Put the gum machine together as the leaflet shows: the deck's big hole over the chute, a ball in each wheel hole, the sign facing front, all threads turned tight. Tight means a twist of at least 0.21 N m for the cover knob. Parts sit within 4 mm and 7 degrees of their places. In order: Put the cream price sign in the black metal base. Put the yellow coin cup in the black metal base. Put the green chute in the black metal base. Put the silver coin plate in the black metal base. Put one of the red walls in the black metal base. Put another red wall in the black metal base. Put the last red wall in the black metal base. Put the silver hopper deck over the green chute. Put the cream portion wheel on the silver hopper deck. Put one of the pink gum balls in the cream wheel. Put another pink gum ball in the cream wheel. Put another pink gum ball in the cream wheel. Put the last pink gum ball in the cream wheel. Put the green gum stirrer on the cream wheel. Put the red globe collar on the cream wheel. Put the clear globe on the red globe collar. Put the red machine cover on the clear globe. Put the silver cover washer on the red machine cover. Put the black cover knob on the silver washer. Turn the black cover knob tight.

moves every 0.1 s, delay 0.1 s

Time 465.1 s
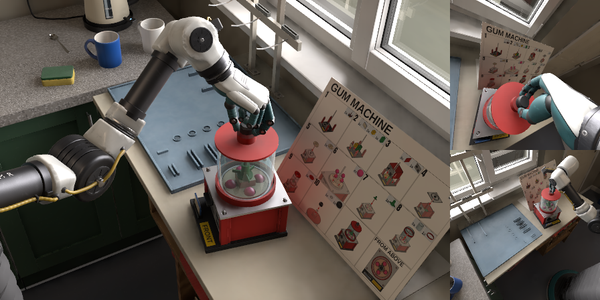C542 R510673462498600501597503478022t511528624i525565625m506565625r490540561l479539555e434668426

R498498499499525500500t510536484i496482493m500482492l500500498
R498498498499525500500t513535485i496481493r500501497
R497498498500525500500t515535485l500501498
R497498499500523500500
R498498500499519500500t517534485r500501499
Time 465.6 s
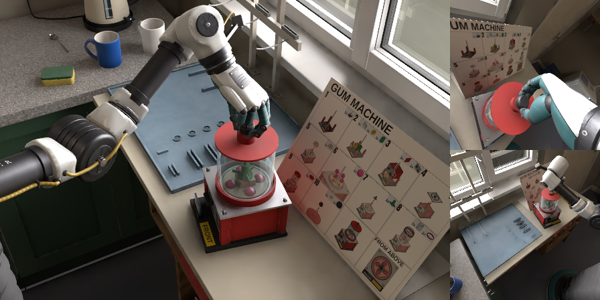C542 R510673462498600501580502440019t507530623i525564625m508564624r490540557l479540552e435659430

R498498500499512501500
Rt521534484r499502499l500501500
hold
Rt522535484i496482493m497482492
hold
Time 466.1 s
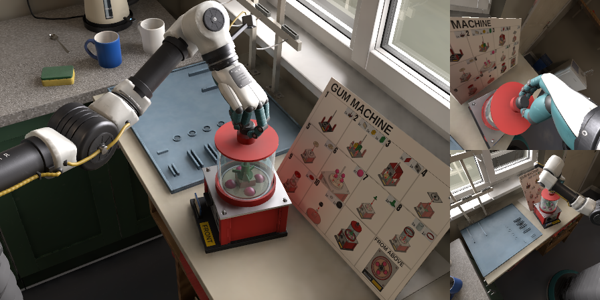C542 R510673462498600501571502430018t506530623i525563625m508564624r490542556l478541551e436653431

Rt523535484i495481493l500501499
Rt523535483m500484493
hold
Ri496479492m501487494
Rt511519494i498489496m500494497
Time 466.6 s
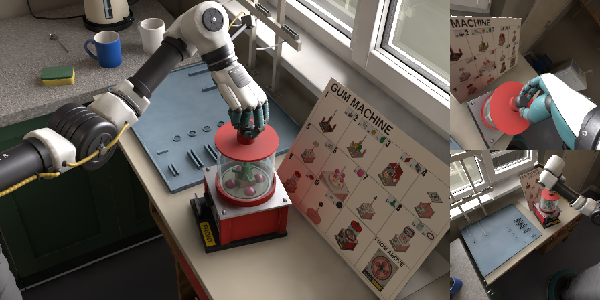C542 R510673462498600501571502430018t509530623i524565626m505561624r490543556l478542551e436653431

Rt499500500i500499500m499500500
Rt499498500i500502500m499502500
Rt500496500i499504500m500504500
R498498501t504489500i500510499m501511500r500499502l500499502
Rt507476500i499521499m501522500r501497503
Rt506476501i500520500m502524501r500498506l501498505
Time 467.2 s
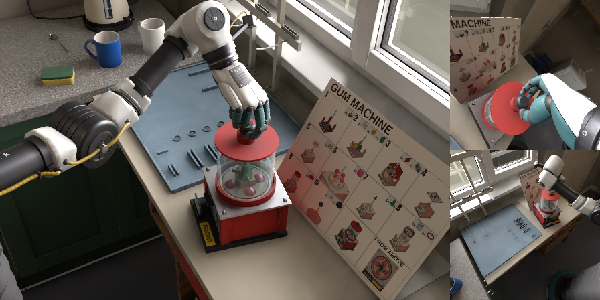C542 R510673462498600501570502429028t508525623i524570625m504567624r490542556l478542551e436652431

Rt504485500m502516500r500499504l501497504
R498498499t502496500i500505500m501506500r500500503l501499505
Rt501501500r500500502l501499504
Rr500500502l500501503
Rr500500502l500500502
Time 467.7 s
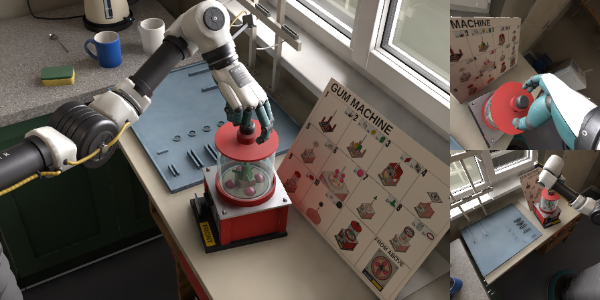C542 R510673462498600501570502429071t515504624i524589625m506590625r490540562l479539557e436652431

R498492500r500500502
R498482500r500500502
R498469500r500500502
R499459499
R499457499
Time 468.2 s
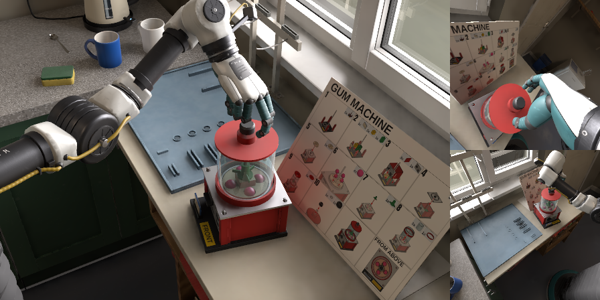C542 R510665462498600501570502429070t515504624i524590625m506589625r490540566l478539559e437645431

R498462499
R498472500
R498485500
hold
hold
